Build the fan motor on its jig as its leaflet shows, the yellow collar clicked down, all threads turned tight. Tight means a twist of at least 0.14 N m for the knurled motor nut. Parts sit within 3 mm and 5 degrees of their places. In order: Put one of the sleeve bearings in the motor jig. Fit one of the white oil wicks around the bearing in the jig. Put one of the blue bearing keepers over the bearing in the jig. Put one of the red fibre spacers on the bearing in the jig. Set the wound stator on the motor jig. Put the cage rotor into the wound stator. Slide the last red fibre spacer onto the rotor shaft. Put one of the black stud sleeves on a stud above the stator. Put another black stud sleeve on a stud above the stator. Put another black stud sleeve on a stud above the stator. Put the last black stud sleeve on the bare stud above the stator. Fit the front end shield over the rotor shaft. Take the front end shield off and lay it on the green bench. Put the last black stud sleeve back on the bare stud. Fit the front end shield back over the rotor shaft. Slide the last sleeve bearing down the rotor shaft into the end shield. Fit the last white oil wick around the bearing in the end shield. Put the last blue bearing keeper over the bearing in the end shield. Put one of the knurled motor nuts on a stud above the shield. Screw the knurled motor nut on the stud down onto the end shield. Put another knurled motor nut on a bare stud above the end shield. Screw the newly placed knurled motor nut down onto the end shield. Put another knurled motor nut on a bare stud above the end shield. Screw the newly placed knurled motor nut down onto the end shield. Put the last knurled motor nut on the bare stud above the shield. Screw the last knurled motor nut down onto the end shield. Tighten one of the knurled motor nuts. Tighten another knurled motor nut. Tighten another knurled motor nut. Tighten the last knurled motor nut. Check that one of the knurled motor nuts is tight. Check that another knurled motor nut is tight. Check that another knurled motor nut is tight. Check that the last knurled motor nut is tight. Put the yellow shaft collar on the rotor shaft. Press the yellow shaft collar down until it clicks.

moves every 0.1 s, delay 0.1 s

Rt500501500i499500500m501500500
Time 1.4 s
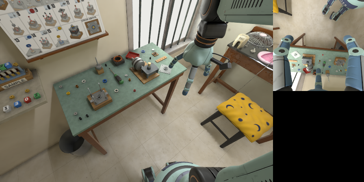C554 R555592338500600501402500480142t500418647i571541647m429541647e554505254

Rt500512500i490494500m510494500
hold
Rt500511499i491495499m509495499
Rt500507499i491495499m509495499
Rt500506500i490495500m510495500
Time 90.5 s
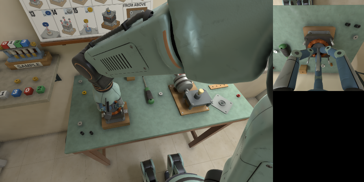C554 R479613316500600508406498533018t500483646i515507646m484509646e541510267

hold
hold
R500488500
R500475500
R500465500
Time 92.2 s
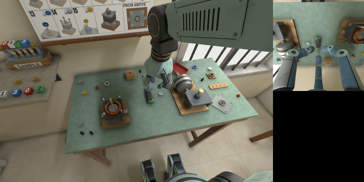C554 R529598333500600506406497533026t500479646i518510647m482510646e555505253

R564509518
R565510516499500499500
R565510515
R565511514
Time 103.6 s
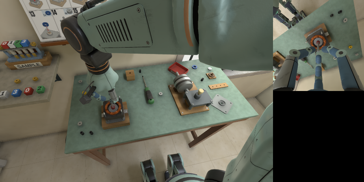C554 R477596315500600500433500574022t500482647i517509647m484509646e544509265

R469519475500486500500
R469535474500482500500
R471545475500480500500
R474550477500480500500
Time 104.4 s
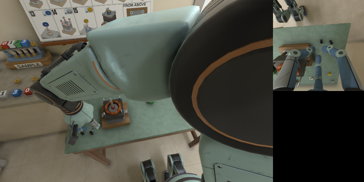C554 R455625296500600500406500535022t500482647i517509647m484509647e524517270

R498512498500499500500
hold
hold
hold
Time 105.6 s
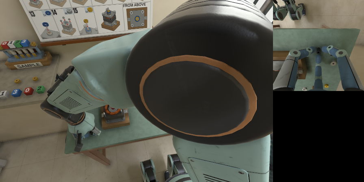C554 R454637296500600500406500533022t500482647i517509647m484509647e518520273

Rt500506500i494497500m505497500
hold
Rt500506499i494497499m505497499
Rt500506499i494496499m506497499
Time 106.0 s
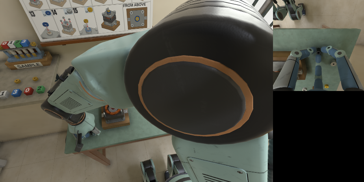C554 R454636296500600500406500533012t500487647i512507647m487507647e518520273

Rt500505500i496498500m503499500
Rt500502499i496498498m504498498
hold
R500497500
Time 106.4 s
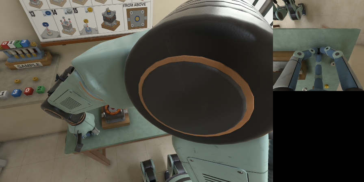C554 R454636296500600500406500533009t500489647i511507648m488507647e518520273

R500493500
R500487500
R500484499
R500489499
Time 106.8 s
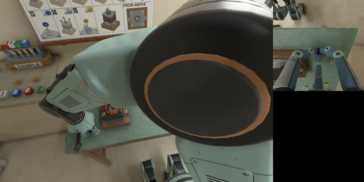C554 R454632296500600500406500533009t500488647i511506647m488506647e521518272

hold
R500500501
hold
hold
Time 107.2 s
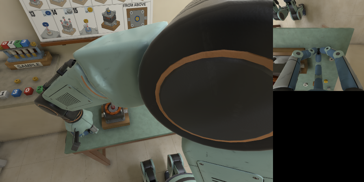C554 R454630296500600500406500533009t500488647i511506647m488506647e521518271

hold
R501489501
R503476503500502500500
R509461508500506500500
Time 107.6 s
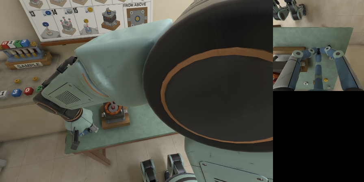C554 R455626296500600500406500534009t500488647i511506647m488506647e524517270

R516452515500511500500
R523450522500516500500
R528452528500520500500
R533457533500524500500
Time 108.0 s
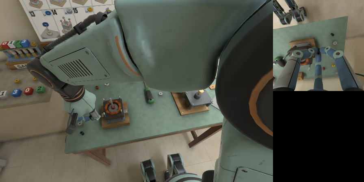C554 R464605305499600500416499554009t500488647i511506647m488506647e536511267

R536463536500527499500
R538474536500527499500
R537487536500527499500
R530504529500522499500
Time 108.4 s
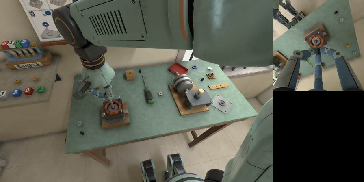C554 R480593321499600500444500583009t500488647i511506647m488506647e544509266

R521518520500515499500
R511524511501507499500
R504522504501502500500
R501514501
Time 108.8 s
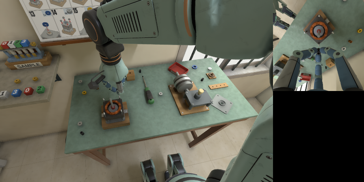C554 R486601326500600500456500590009t500488647i511506647m488506647e543510268

hold
hold
hold
R500504500
R499509499
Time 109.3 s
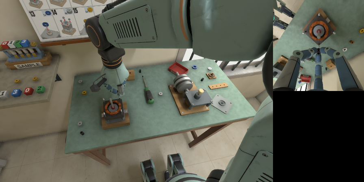C554 R486603326499600500456500590009t500488647i511506647m488506647e543510268

R499509500
R500506500
R500504500
R500505500
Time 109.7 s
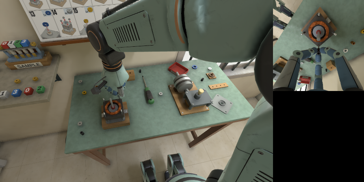C554 R486606326500600500456500590009t500488647i511506647m488506647e542511269

R500510500
R500515500
R500516500
R500515500
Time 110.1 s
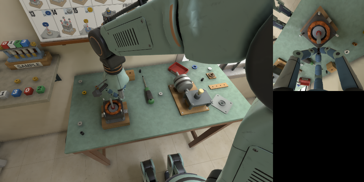C554 R486611326500600500456500590009t500488647i511506647m488506647e541511271

R500512500
R500507499
hold
R500501500i498498499m502499499
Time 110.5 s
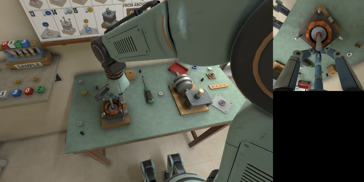C554 R486615326500600500456500590009t500488646i511506647m488506647e540512272

Rt500501500i499499500m501500500
R500500500t500499500i501501500m499501500
Rt500496500i503502500m497502500
Rt500495500i504503500m496502500
hold
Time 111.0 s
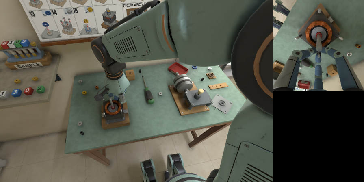C554 R486615326500600500456500590015t500485647i513508647m486508647e540512272

Rm498501500
Ri502501500
Ri502500500
Ri502500500
Ri502500500
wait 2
R500488500
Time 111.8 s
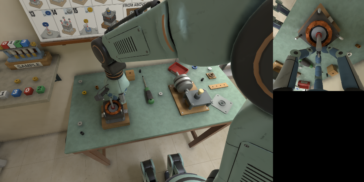C554 R486615326500600500456500590020t500483647i515510646m484509647e540512272

R500476500t500499500i503500501
R497465498500501500500i501500500
R493461495t500499500m500501500
R483466487500501499500i499500500
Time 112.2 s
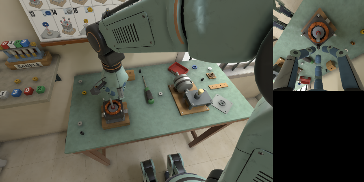C554 R484601325499600500457500590021t500482647i517509647m484509647e543510268

R471477479500501499500i499500500
R460493471500502500500
R453506466500503500500
R451518464499503500500
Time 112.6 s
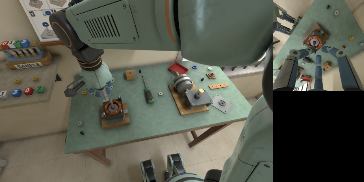C554 R469597314500600501459500591021t500482647i516509647m484509647e538511267

R453528465499503501500
R457538468500503501500
R463543471500502501500
R471547477499502501500
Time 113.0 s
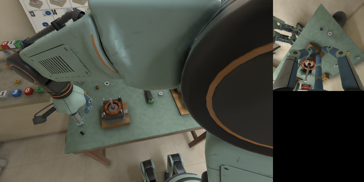C554 R450611300501600500463500593021t500482647i516509647m484509647e524516270

R479547484
R489539492
R496528497
R500515500
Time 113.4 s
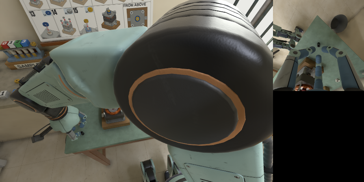C554 R444628295500600500464500593021t500482647i516509647m484509647e515521272

hold
hold
hold
R501507501
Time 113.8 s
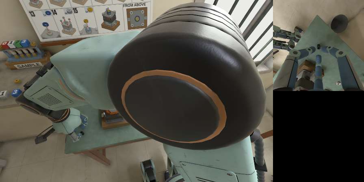C554 R444629295500600499464500593021t500482647i516509647m484509647e515521272

R501515501
R501516501
R501514500
R501510500
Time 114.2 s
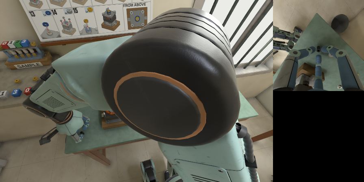C554 R444635295500600499464500593021t500482647i516509647m484509647e513523273

R500506500501500500500
R499503500
hold
hold
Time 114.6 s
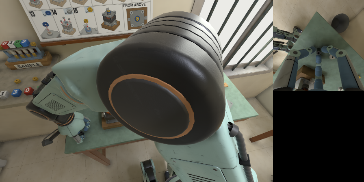C554 R444637295500600500464500593021t500482647i516509647m484509647e512524274

Rt500505500i495497500m504497500
hold
Rt500505500i495497500m505497500
Rt500505500i495497500m505497500
Rt500505500i495497500m505497500
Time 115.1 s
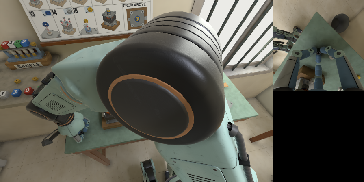C554 R444637295500600500464500593011t500487647i512507647m488507647e512524274

Rt500502499i497499498m502499498
Rt500502498i496498497m504498497
R500497500
R500493500i497498498
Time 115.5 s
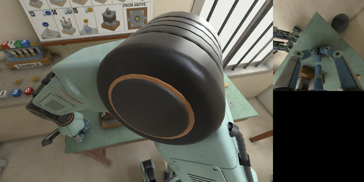C554 R444637295500600500464500593009t500488647i511506647m489506647e512524273

R500487500m503498499
R500484500
R500489500
R500496500
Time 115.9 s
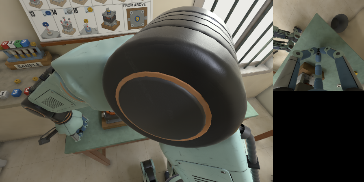C554 R444631295500600500464500593009t500488646i511506647m489506647e514522272

hold
hold
R503491502500502500500
R506481506500503500500
